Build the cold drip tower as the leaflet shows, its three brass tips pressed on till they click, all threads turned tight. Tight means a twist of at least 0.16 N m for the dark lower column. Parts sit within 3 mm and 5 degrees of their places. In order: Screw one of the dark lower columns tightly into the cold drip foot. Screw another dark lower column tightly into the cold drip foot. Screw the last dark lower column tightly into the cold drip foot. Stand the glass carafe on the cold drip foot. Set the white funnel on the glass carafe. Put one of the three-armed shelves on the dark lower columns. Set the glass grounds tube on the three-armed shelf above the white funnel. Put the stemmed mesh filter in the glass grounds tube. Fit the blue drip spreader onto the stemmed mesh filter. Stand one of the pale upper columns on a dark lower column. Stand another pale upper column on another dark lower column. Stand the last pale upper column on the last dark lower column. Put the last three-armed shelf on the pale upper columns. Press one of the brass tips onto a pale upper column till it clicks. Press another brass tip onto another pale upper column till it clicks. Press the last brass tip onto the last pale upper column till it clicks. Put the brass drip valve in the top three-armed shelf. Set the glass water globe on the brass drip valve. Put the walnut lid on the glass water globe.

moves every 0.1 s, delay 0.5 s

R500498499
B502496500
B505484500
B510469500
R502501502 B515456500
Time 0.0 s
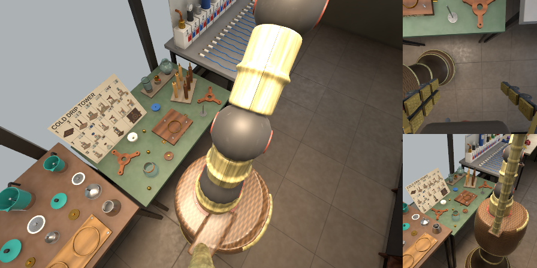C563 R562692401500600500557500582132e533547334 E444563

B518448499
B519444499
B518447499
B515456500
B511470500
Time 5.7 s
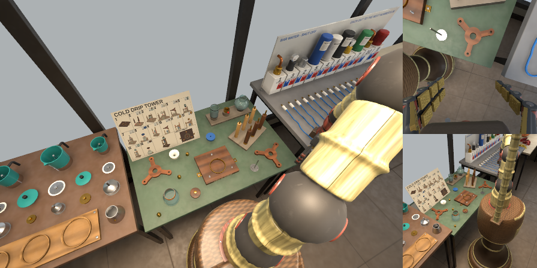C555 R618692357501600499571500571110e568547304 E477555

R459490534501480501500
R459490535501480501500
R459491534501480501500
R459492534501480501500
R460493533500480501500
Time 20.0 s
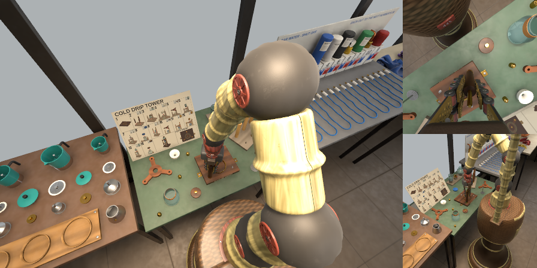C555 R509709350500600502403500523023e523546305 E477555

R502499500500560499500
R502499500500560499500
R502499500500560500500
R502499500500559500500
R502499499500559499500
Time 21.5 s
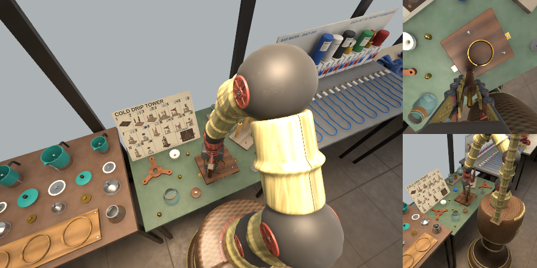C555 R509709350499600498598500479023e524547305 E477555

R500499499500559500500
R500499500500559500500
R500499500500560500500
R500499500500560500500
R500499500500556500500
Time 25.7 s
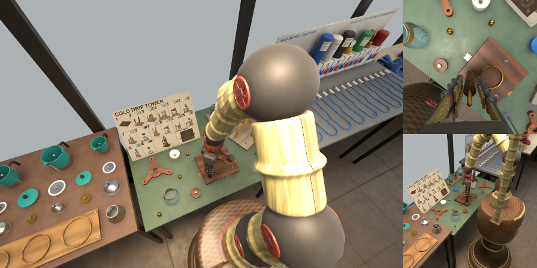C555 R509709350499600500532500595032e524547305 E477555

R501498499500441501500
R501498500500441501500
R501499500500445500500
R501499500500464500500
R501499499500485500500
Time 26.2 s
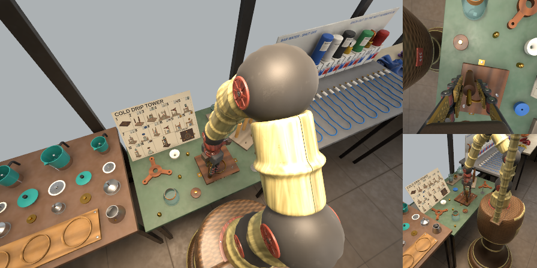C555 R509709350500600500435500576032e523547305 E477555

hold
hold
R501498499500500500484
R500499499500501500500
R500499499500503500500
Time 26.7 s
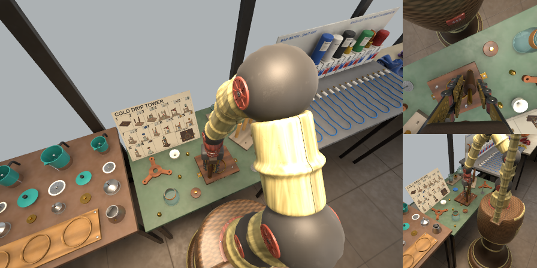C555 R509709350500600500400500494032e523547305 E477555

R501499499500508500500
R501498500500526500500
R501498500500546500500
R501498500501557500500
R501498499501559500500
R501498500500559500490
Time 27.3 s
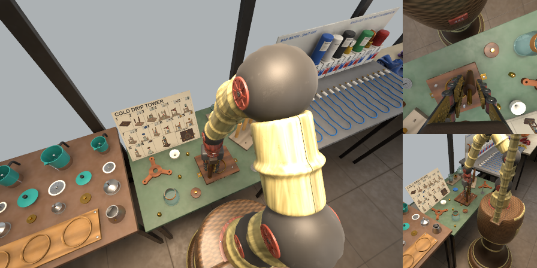C555 R509709350500600500400500493027e523547305 E477555

R500498500500559500500
R500498500500559500500
R500498500500559500500
R500498500500560500500
R500498500500560500500
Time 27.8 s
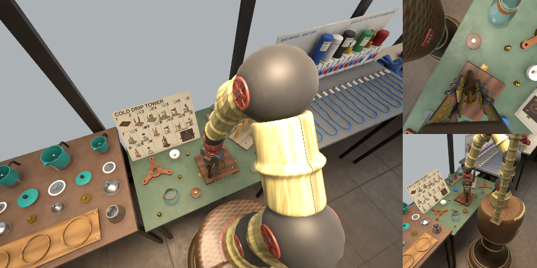C555 R509709350500600500422500562023e523547305 E477555

R500498500500559500500
R500498501500559500500
R500498501500559500500
R500498501501560500500
R500498501501560500500
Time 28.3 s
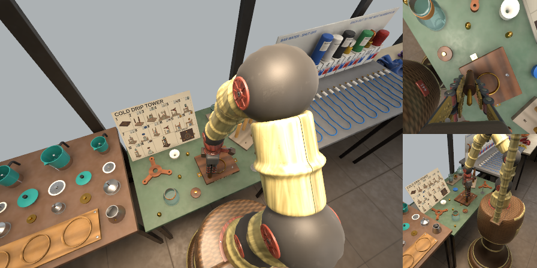C555 R509709350500600500513500599023e523547305 E477555

R500498501501559500500
R500498501501559500500
R500498501500559499500
R501498501500559499500
R501498501500559499500
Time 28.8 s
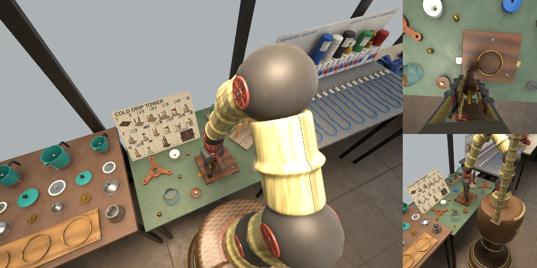C555 R509709350500600499592500539023e523547305 E477555

R501498501501559499500
R501498501501559499500
R501498501500559500500
R501498501500560500500
R501498501500560500500
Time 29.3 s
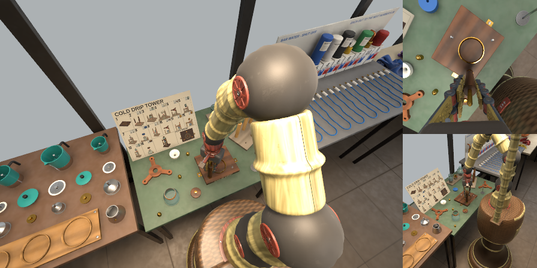C555 R509709350500600499580500441023e523547305 E477555

R502498501500559499500
R502498500500559499500
R501498500500555499500
R501498500500536500500
R501498500500515500500
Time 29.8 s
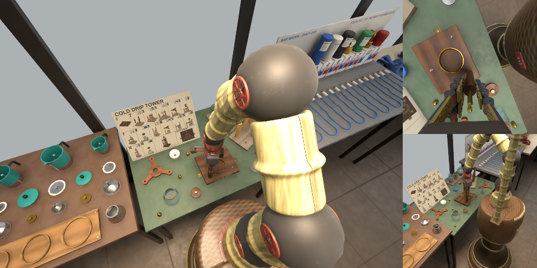C555 R509709350500600500490500401023e524547305 E477555

hold
hold
R501498500501500500510
R501498500501499500509
R501498500500497500500
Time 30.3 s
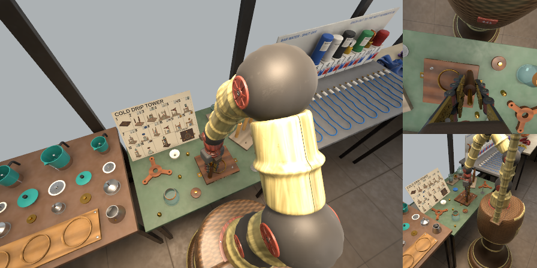C555 R509709350500600500415499448023e523547305 E477555

R501498500500492500500
R502499499500474500500
R502499498500454500500
R501499499500443500500
R500498499500441500500
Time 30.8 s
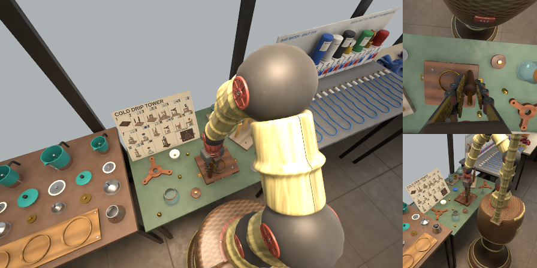C555 R509709350500600500414500449023e523547305 E477555

R501499499500441500500
R501499499500441501500
R501499499500441501500
R501498500500441501500
R501498500500441500500
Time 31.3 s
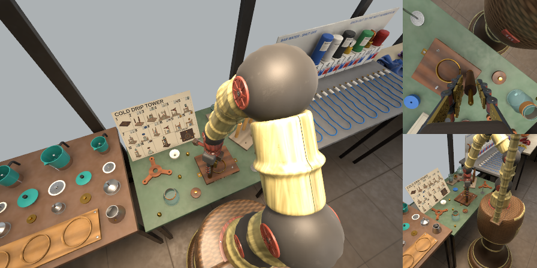C555 R509709350500600500462500408032e523547305 E477555

R501499500500441500500
R501499499500441500500
R501499499500441500500
R501498499500441501500
R501498499500440501500
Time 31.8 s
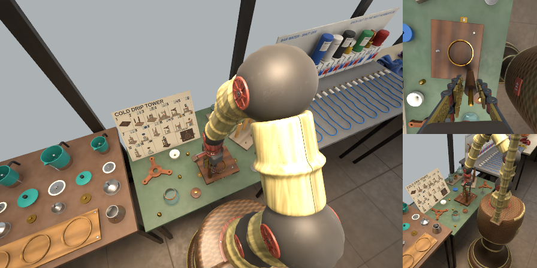C555 R509709350500600500560500420032e523547305 E477555

R502498500500440500500
R502499499500441500500
R501499499500441500500
R501499499500441500500
R501499500500441500500
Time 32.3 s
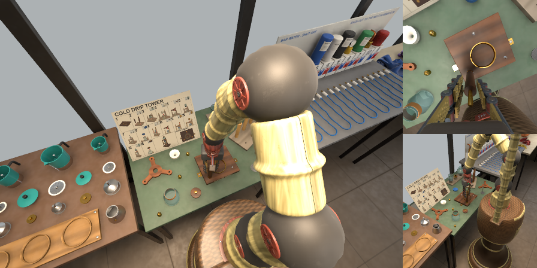C555 R509709350500600500599500510032e524547305 E477555

R501499500500441501500
R501498500500441501500
R501498499500441500500
R501498499501441500500
R500499499500441500500
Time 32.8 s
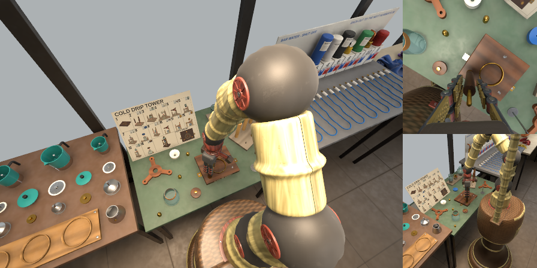C555 R509709350500600500542500591032e524547305 E477555

R501499499500441501500
R501499500500440501500
R501498499500441500500
R501498499500444500500
R501499499500464500500
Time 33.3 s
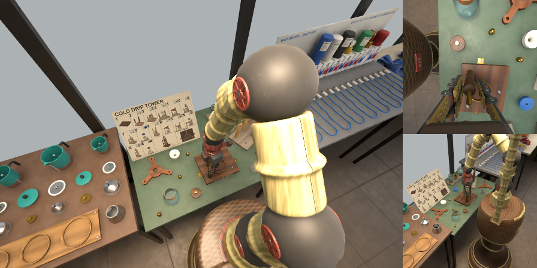C555 R509709350500600500443500582032e524547304 E477555

R501499500500485501500
hold
hold
hold
R501499499500501500484
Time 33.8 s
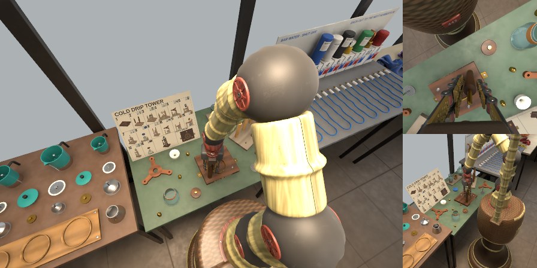C555 R509709350500600500400500497032e524547304 E477555

hold
R501499499500502500500
R501498499500508500500
R501498499500527500500
R501498499500546500500
R501499500500556499500
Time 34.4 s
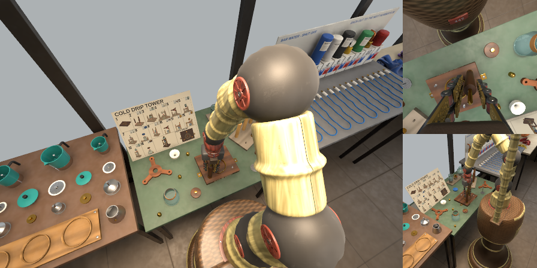C555 R509709350500600500400500492032e524547305 E477555

R501499500500559499500
R501499499500559500500
R501499500500560500490
R500499500500560500500
R500499500500559500500
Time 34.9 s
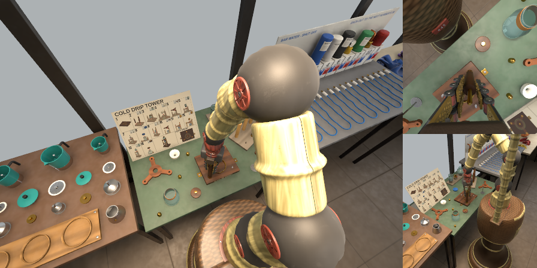C555 R509709350499600500407499536024e524547304 E477555

R500499500500559500500
R500499500500559500500
R500499500500560500500
R500499500500560500500
R500499501500559500500
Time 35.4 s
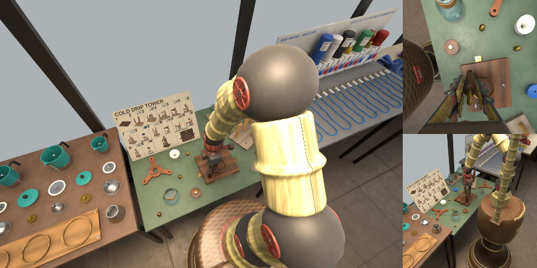C555 R509709350500600500483500599023e523547305 E477555

R500499501500559500500
R500499501501560500500
R500499501501560500500
R501499501501559500500
R501499501500559500500
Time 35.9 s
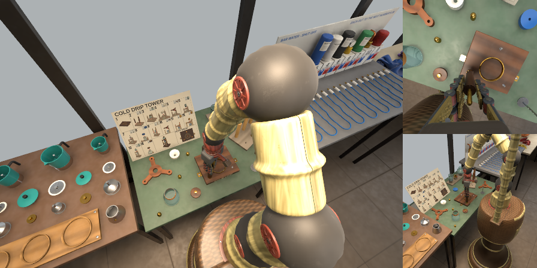C555 R509709350500600500576500565023e523547305 E477555

R501499501500559500500
R501499501500559499500
R501499501501560499500
R501499501501560499500
R501499501500559500500
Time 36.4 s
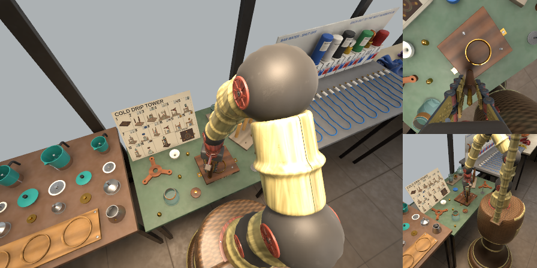C555 R509709350500600500595500468023e523547305 E477555

R501499501500559500500
R502499501500559500500
R502499500500560500500
R502499500500560499500
R502499500500556499500
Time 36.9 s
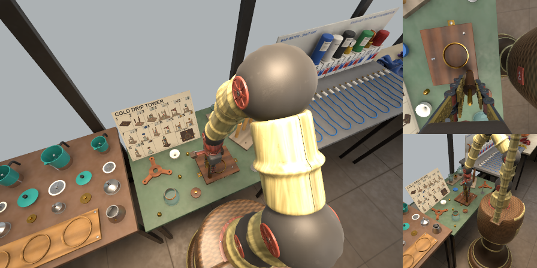C555 R509709350500600500520500402023e523547305 E477555

R501499500500536499500
R501499500501515500500
hold
hold
R501499500500499500510
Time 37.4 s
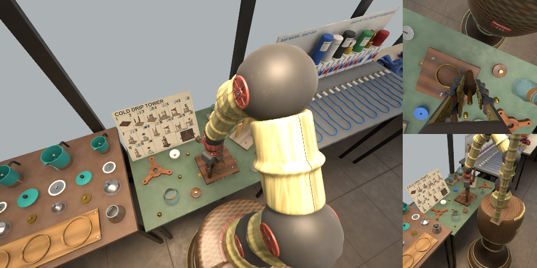C555 R509709350500600500426500433023e524547305 E477555

R502499500500499500509
R502499500500497500500
R501499500500492500500
R501499500500474500500
R502499499500454500500
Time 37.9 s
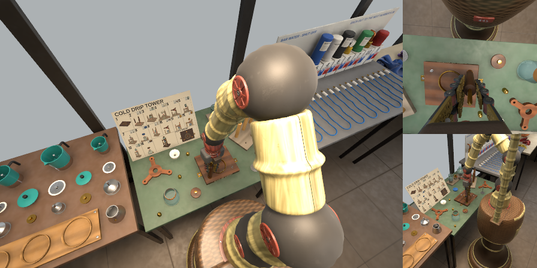C555 R509709350500600500413500451023e523547305 E477555

R502498499501443500500
R501498499501441500500
R500498499500441500500
R501499499499441500500
R501499500500441500500
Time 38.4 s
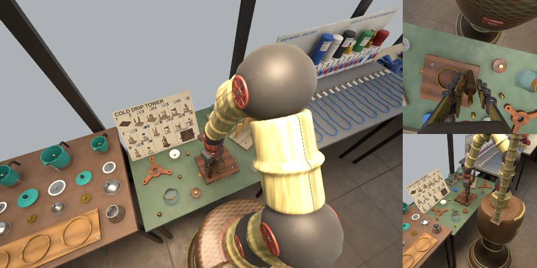C555 R509710350500600500427500431032e523547305 E477555

R501499500500441501500
R501499499500440501500
R501498499500441500500
R501498499500441500500
R501499500500441500500
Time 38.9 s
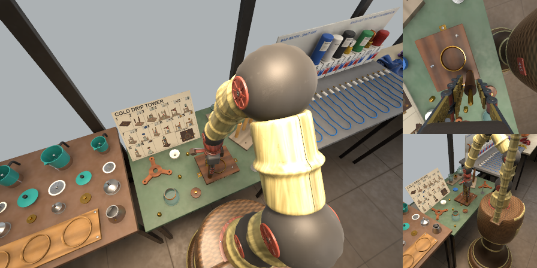C555 R509709350500600500522500402032e523547305 E477555

R501499500500441500500
R501499499500440500500
R501498499500440500500
R501499499500441500500
R501499500500441500500
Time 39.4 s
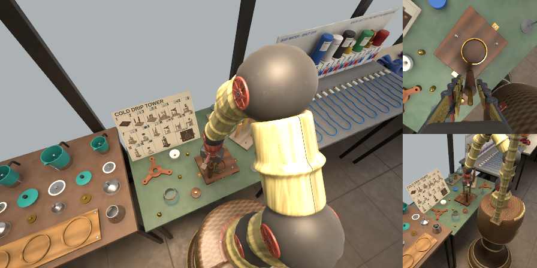C555 R509709350500600500595500469032e523547305 E477555

R501499500500441500500
R501498500500441500500
R501498499500441500500
R501499499500440501500
R501499499500440501500
